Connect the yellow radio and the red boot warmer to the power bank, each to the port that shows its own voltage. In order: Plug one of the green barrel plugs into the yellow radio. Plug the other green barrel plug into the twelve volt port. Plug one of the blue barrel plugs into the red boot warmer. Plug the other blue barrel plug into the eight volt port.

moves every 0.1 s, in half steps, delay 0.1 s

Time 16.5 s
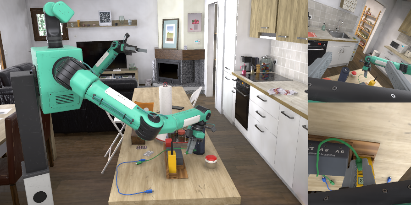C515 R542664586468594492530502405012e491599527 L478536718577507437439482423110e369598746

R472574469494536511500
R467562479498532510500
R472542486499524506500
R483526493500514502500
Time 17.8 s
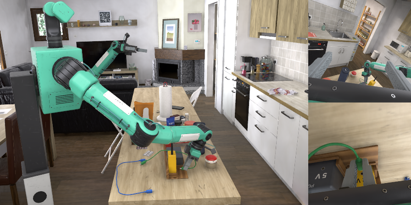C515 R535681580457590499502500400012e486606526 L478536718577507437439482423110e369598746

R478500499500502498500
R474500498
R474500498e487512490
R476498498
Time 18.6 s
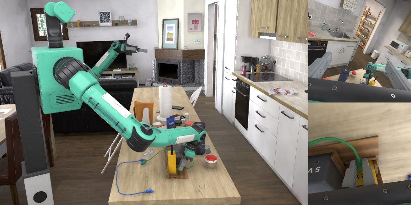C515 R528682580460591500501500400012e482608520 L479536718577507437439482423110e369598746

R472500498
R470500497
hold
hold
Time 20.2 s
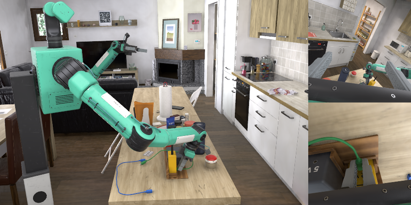C515 R528682580458591500501500400012e482608521 L478536718577507437439482423110e369598746

R488498498
R494498499499500504515
R494498499500500502500
R496498499
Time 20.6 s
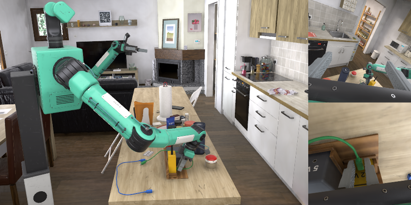C515 R527682580458591500501500400027e482609520 L478536718577507437439482423110e369598746

hold
R502498500
R504490499
R506478499
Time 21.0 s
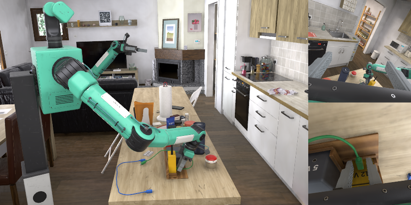C515 R527682580458591500501500400027e482609520 L478536718577507437439482423110e369598746

R512458498500498498500
R518436501501498496500
R519416505499496492500
R514402514500492488500
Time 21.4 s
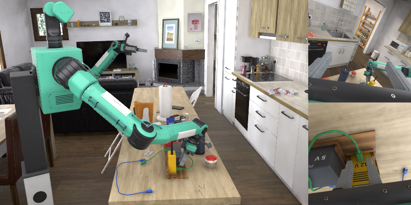C515 R531672580460592499502500400027e484606519 L478536718577507437439482423110e369598746

R492404527500488486500
R468414540502486484500
R438438549502484484500e508482487
R417462552502484486500
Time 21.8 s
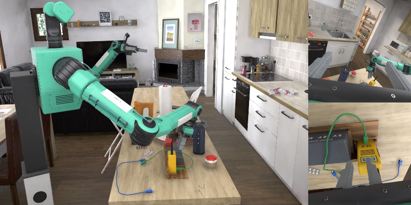C515 R528653587471596497511500401027e486600515 L478536718577507437439482423110e369598746

R402490548502486486500
R399512541504486486500
R398534535504486486500
R400550531504486486500
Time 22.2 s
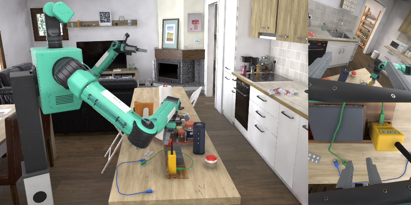C515 R508652597482598496522500403027e485601513 L478536718577507437439482423110e369598746

R408566533504484486500
R419572538506484487500
R431570542506486489500
R446560538505490491500
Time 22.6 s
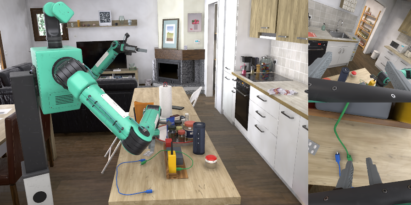C515 R490666605492600497533500406027e479609514 L478536718577507437439482423110e369598746

R461544528503492492500
R475528518
R491512509500498498500
hold
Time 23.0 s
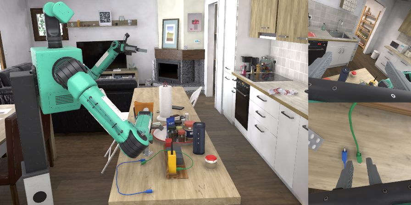C515 R483675611497600498538500407027e475615519 L478536718577507437439482423110e369598746

hold
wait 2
R494506497
R492518497502502500500
R487536494500504502500
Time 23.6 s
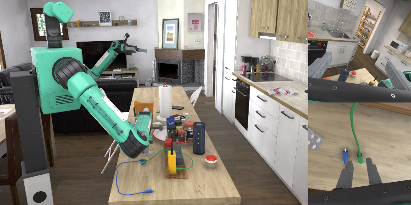C515 R483675611497600499538500408027e475615519 L478536718577507437439482423110e369598746

R485546494500506502500
R487544494500506502500
R493536495
R496524497
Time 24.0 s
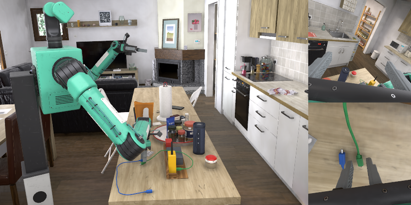C515 R480684610495600499535500406027e472618519 L478536718577507437439482423110e369598746

R496512499
R498504500
hold
hold
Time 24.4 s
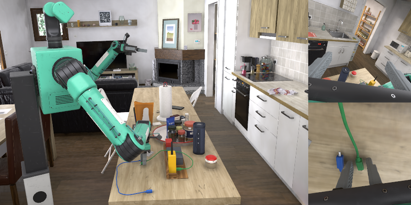C515 R480688610495600498534500406027e471619519 L478536718577507437439482423110e369598746

R498498498500500500473
hold
hold
hold
hold
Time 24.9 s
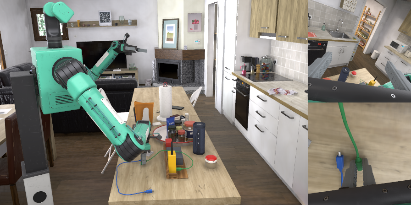C515 R480688610495600498534500406012e471619519 L478536718577507437439482423110e369598746

hold
hold
R500500498
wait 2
R501490496
R503478496502502500500
R507454495504506501500
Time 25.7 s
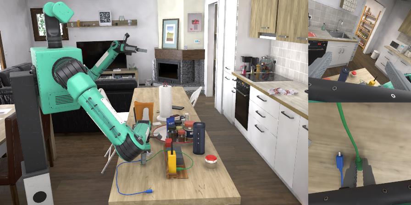C515 R480687610495600499534500406012e471619519 L478536718577507437439482423110e369598746

R513430494506508501500
R519404493508512499500
R524390491510514502500
R532386491510516502500
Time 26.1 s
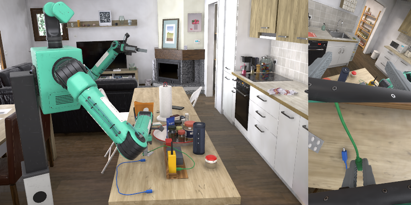C515 R483671609495600504527505404012e474615515 L478536718577507437439482423110e369598746

R544390492510516502500
R558398493508516501500
R572406495506514501500
R583412497506514501500
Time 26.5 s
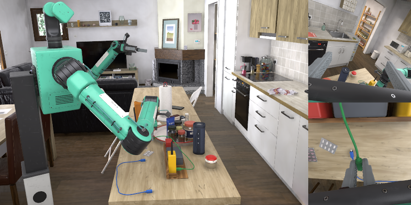C515 R494648608495599511516512402012e479607511 L478536718577507437439482423110e369598746

R589418497506514501500
R594422496506514501500
R596430496506512501500
R601448499504510501500
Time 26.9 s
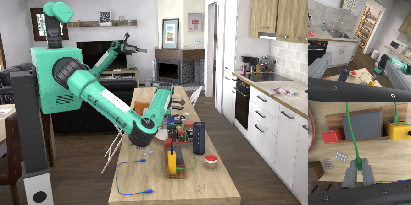C515 R514632607496599516506516401012e485600513 L478536718577507437439482423110e369598746

R607466502502508498500
R613486505
R616504506
R616518506500500500500
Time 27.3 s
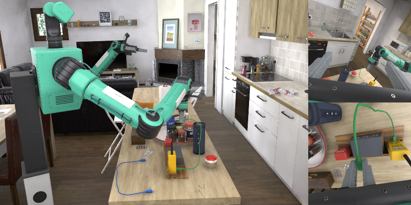C515 R537626608496598518502518402012e492594519 L478536718577507437439482423110e369598746

R608528506
R592546510502500502500
R569566513503498505500
R543588513503498509500
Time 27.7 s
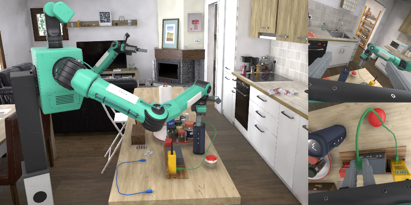C515 R558634609493598518501519402012e497591531 L478536718577507437439482423110e369598746

R520602513504498511500
R496606514504498513500
R478598513504498515500
R462588512504498517500
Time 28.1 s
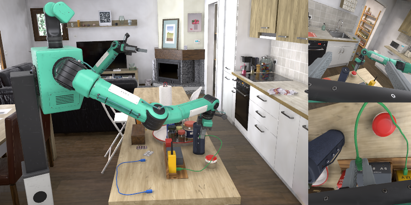C515 R562654612483596521501522402012e497594542 L478536718577507437439482423110e369598746

R452582513504498517500
R447578514504496517500
R447572516504496517500
R453566517504496515500
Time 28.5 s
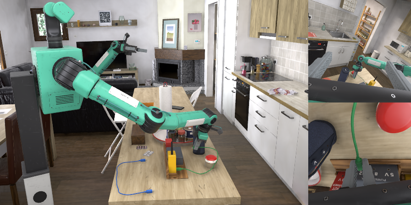C515 R552671616471593524500525403012e494600549 L478536718577507437439482423110e369598746

R461554516502494510500
R472538514501496508500
R480522509501496504500
R490508502
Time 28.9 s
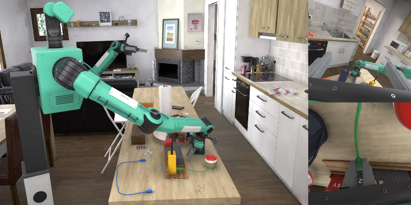C515 R546682619463590524501526403012e491604557 L478536718577507437439482423110e369598746

R494502499500500500500
R498498498
hold
hold
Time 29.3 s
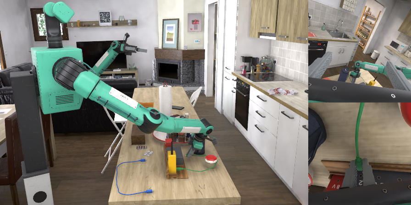C515 R545683620463590524501526403012e491604558 L478536718577507437439482423110e369598746

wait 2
R496496497
hold
R496496497
hold
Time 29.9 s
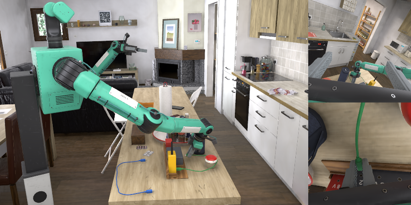C515 R545683620463590524501526403012e491604558 L478536718577507437439482423110e369598746

hold
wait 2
R492496499
R486496500e493508503
R480496501
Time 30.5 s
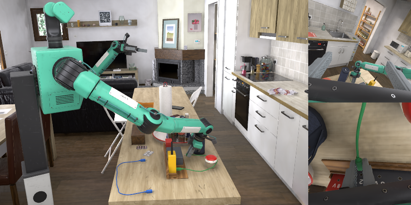C515 R544682620463590524501526403012e491604557 L478536718577507437439482423110e369598746

R475496502
R478496499
R478498497
R480496497
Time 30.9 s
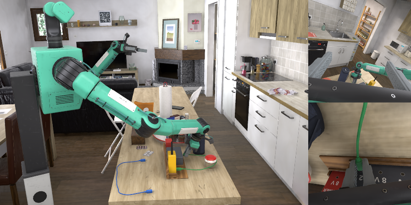C515 R540682620463590524501526403012e489607553 L478536718577507437439482423110e369598746

R476496496
R474496496
R472496498
R470496497
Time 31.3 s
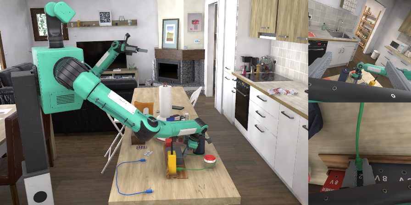C515 R538682621465590525501526404012e487609549 L479536718577507437439482423110e369598746

hold
R476496496
hold
hold
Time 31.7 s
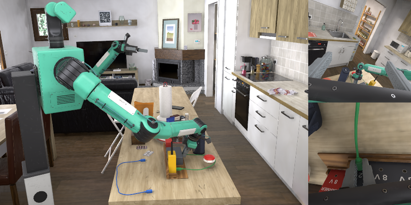C515 R538682621465590525501527404012e487610547 L479536718577507437439482423110e368598746

R488496496
R498496498
R500496498
R501496496
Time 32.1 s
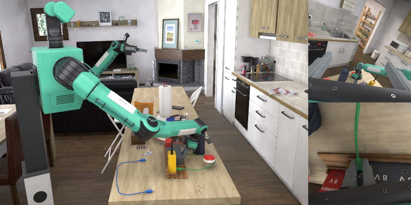C515 R538682621463590524501526404012e487609549 L478536718577507437439482423110e368598746

R501496496
hold
R499496496
R490496497
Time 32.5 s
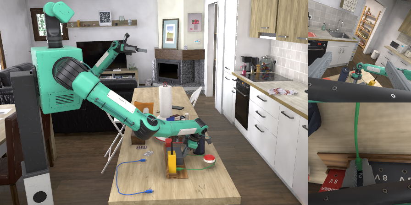C515 R538682620463590524501526403012e487609551 L478536718577507437439482423110e369598746

R482496497
R488496496
R492496497499500504515
R494496497
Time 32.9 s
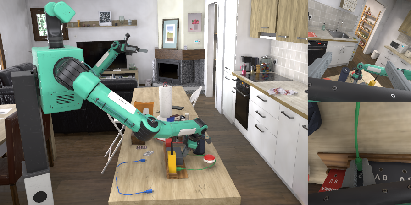C515 R538682620463590524501526404012e487609549 L479536718577507437439482423110e369598746

hold
hold
R502498498
R505490497
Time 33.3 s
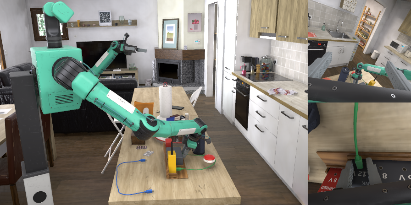C515 R537682620462590524500526403027e487609550 L478536718577507437439482423110e369598746

R503478492
R502456488503500496500
R500434484505502495500
R495412481509502493500
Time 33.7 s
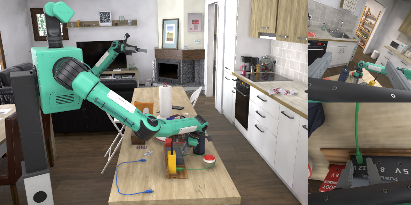C515 R538676619464590525501527404027e488608547 L478536718577507437439482423110e369598746

R487396478511504492500e496494433
R477388478514504490500e491496426
R469390479514508488500
R450410480513516492500
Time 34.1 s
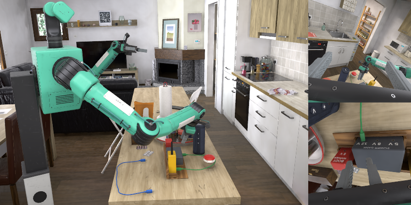C515 R535655615471590533500535406027e487607531 L478536718577507437439482423110e369598746

R434434482515524496500
R412464483514534498500
R396486482514542502500
R383502482514546504500e416528414
